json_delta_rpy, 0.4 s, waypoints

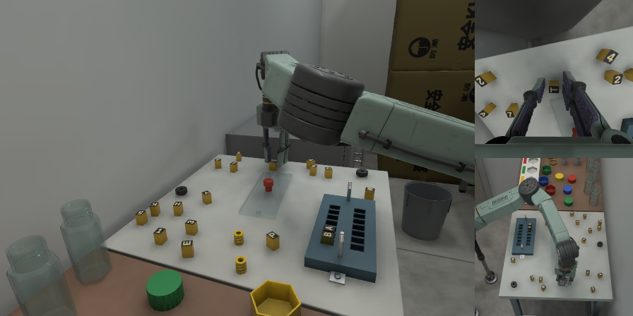R 747 -57 34, 0 0 -100, -99 -10 0, 32. Base. Camera 319 585 332, 62 -70 -36, -76 -65 -5

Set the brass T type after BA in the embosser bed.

{"arm": {"position": {"x": 0.1, "y": 0.0, "z": -3.0}, "rotation": {"roll": 0.0, "pitch": 0.0, "yaw": 0.4}, "grip": 0.12}, "base": {"forward": -0.3, "left": 0.2, "turn_left": 0.0}}
